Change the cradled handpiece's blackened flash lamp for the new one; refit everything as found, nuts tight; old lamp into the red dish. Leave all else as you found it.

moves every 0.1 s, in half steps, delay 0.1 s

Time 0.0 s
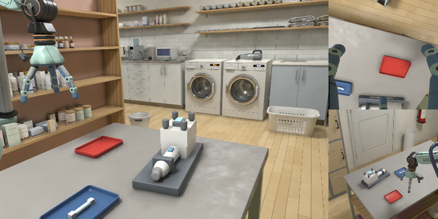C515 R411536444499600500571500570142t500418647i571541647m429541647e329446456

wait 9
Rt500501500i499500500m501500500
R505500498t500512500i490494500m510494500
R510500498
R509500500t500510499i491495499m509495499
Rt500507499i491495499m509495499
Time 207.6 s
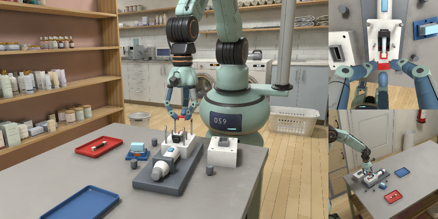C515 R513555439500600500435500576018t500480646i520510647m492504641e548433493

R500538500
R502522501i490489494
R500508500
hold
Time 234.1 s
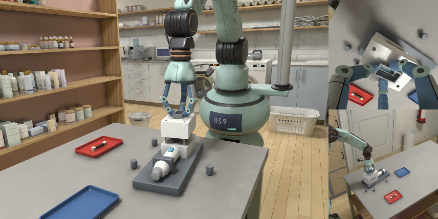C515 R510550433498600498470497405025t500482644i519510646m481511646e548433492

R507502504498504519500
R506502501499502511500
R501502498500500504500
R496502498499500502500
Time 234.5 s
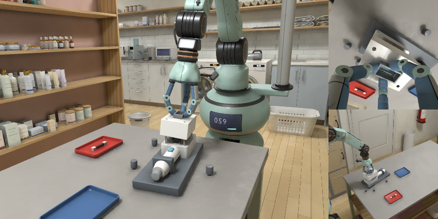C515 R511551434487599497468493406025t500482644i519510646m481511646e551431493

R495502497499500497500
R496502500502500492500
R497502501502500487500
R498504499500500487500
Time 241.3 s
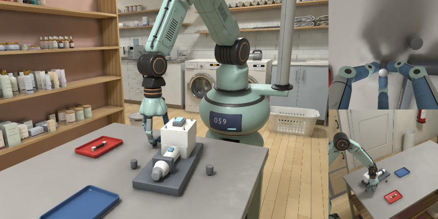C515 R489580453500600500569500427016t500484646i514508646m486508646e528446487

hold
hold
R500480500500494500500
R503456499500482500500
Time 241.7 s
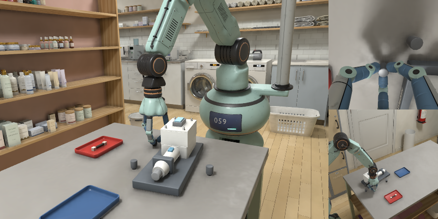C515 R489580453500600500569500427014t500485646i513507646m486508646e528446487

R509432495500450500500
R518416491500418500500
R530412484502404501500
R540416477503400499500
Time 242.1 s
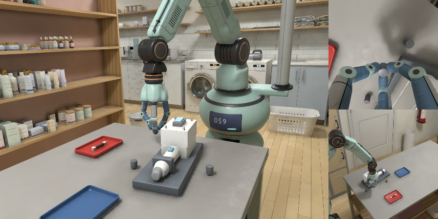C515 R491566452499600500590500457014t500485646i513507646m486508646e535439493

R549422473503402499500
R552430470500406500500
R548454474500422500500
R540478477501440498500
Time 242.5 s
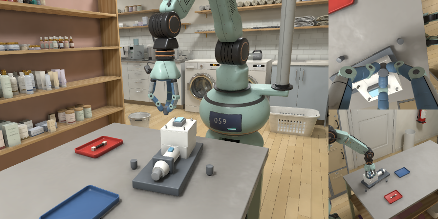C515 R501549447499600500596501528014t500485646i513507646m486508646e546431498

R523504485501458498500
R508522493500472500500
R503518499500486500500
R500506500
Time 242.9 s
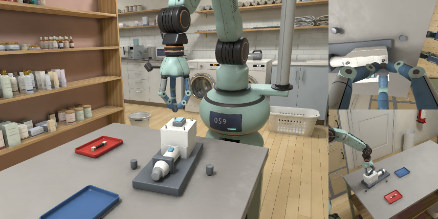C515 R507548443499600500580500560014t500485646i513507646m486508646e548430497

hold
R500500500
R500502500
R500510500
R502520501
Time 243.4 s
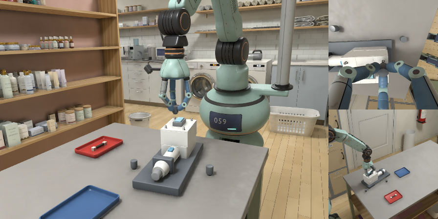C515 R507549443499600500579500561014t500485646i513507646m486508646e548430497

R502522501
R500518500
hold
R498512499
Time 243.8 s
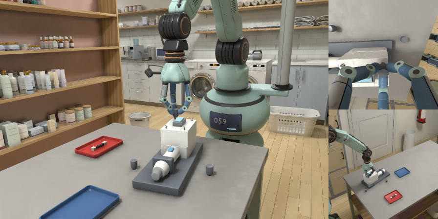C515 R507552444499600500579501561014t500486645i513508645m487508645e547431496

R498512499501500498500i486491492m515492492
hold
hold
R500494500
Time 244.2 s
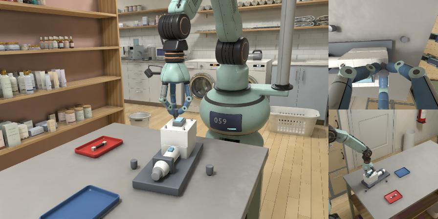C515 R507552444500600500579500561014t500486645i513508645m487508645e547431496

R500476500
R498466499
R500468500
R500494500
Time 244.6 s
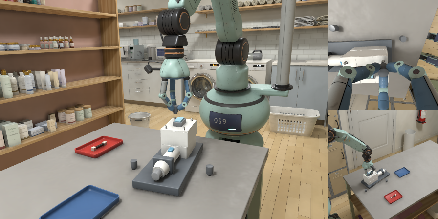C515 R507549443500600500579500561014t500486645i513507646m487508645e548430498

R499518497
R499518497
R500506500
hold
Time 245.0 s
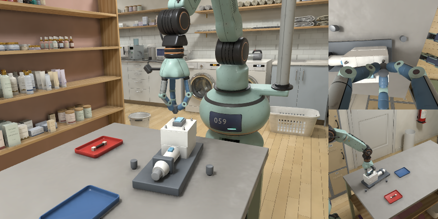C515 R507548443500600500579500561014t500486645i513507646m487508645e548430497

hold
R500510500
R500520500
R500522500
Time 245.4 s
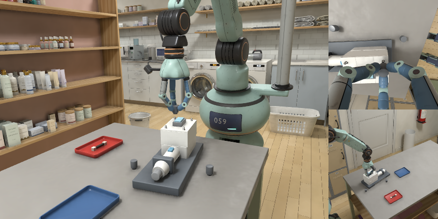C515 R507549443500600500579500561014t500486645i513507646m487508645e547431497

R500518500
R500512500
R502504501
hold
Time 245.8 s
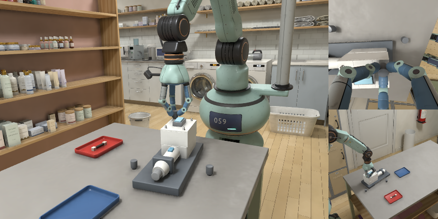C515 R507553443500600500579500561014t500485645i513507646m487508645e546432495

hold
R502504501500524500500
R502504501500550500500
R502504501498580499500
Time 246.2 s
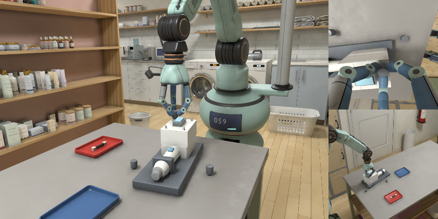C515 R507553443500600500586500551014t500485645i513507646m487508645e546432495

R502504501498606499500i484493492m513491492
R502504501501618498500
R502504501501618498500
R502504501500618500500
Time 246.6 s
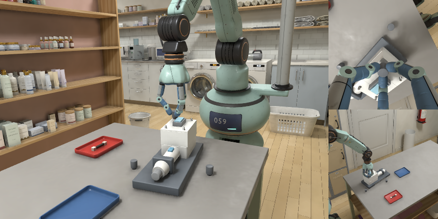C515 R507553443500600500599500487014t500485646i513507646m487507645e546432495

R502502501500618500500
R502502501499618497500
R500504500499620497500
R500504500500620500500
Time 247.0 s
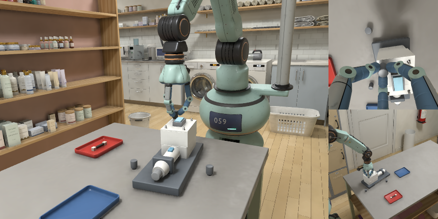C515 R507553443500600500543500410014t500485645i512507646m486507645e546432495

R500502500500620500500
R502502501498618499500
R499502502499618497500
R499502502501620498500
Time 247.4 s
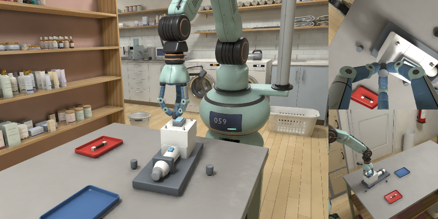C515 R507553443500600500457499410014t500486645i513508646m486508645e546432495

R502502501500620500500
R501502503500620500500
R501502503498618499500
R501502503500618500500
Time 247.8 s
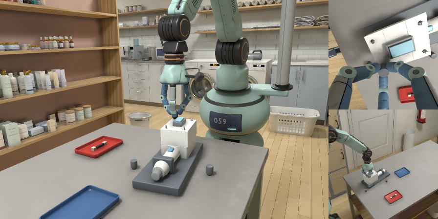C515 R507553443500600500403500477014t500486645i513508646m487508645e546432495

R501502503501620498500
R501502503499620497500
R501502503500620500500
R501502503500618500500
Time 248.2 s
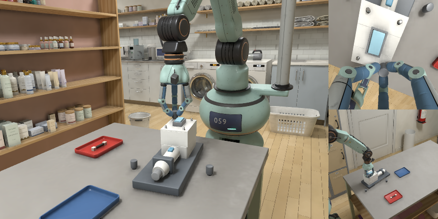C515 R507553443500600500421500562014t500485645i513507646m487508645e546432495

R501502503500618500500
R503502504501620498500
R504502502501614498500t500509496i488494494m510494495
R502498501500592500500t500503498i496498498m503498498
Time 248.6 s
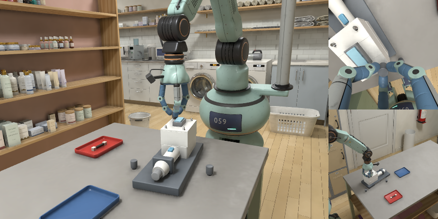C515 R507553443500600500498500600014t500485646i513507646m487508645e546432495

R504496502500562500500t500499500i501501500m499501500
R502496501500514500500t500497500i502502500m497502500
R502496501500464500500t500497500i503503500m496502500
R500498500500422500500
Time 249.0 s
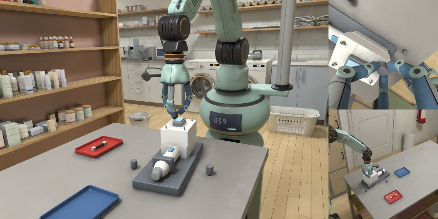C515 R507552443500600500526500597019t500482646i516508646m485509645e546432495

R500498500500396500500
R500500500500386500500t500499500i502502500
R500500500500382500500t500498500m498501501
R500500500500382500500
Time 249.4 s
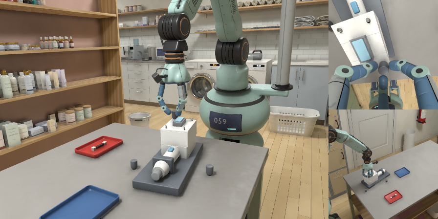C515 R507552444500600500451500587024t500480646i518510646m483510645e547431496

R500500500500382500500i501501500
R500500500500382500500t500499500
R500500500500382500500
R500500500500382500500
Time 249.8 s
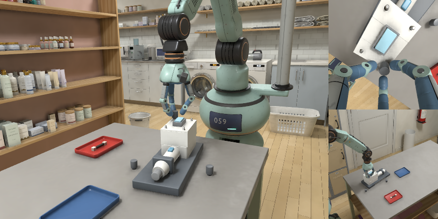C515 R507552443500600500401500517028t500478646i519511646m481511646e546432496

R500500500499382502500
R498500499499382502500
R500500500502382501500
R500500500502382501500
